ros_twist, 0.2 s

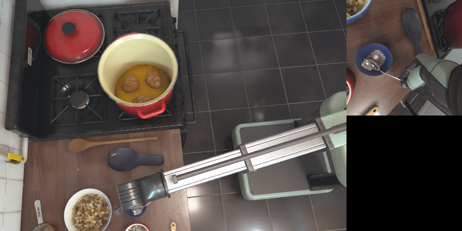R 782 162 45, -48 44 -76, 14 -82 -56, 0, tips 14 40 124, 23 51 126, 6 53 125, -11 43 56. Camera 739 177 1059, -4 -29 -96, -100 10 1

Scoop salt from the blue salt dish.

twist: {linear: {x: -0.001, y: 0.002, z: 0.012}, angular: {x: -0.04, y: 0.10, z: 0.04}}
gripper: {position: 0.000}
thumb: {thumb_x: 0.000, thumb_y: 0.000, thumb_z: 0.000}
index: {index_x: 0.000, index_y: 0.000, index_z: 0.000}
middle: {middle_x: 0.000, middle_y: 0.000, middle_z: 0.000}
ring: {ring_x: 0.000, ring_y: 0.000, ring_z: 0.000}
